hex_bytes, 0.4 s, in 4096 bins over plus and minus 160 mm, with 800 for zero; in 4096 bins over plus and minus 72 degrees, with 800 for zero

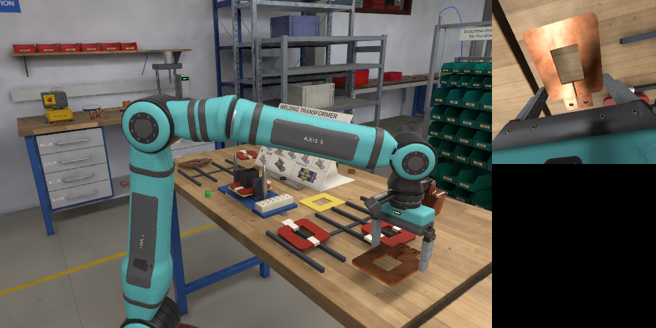R 325 435 662, 0 100 0, -57 0 82, 104. Base. Camera 495, -1 31 95, 100 3 0

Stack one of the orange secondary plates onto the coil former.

7FFC796117F97FE4F925A800800800
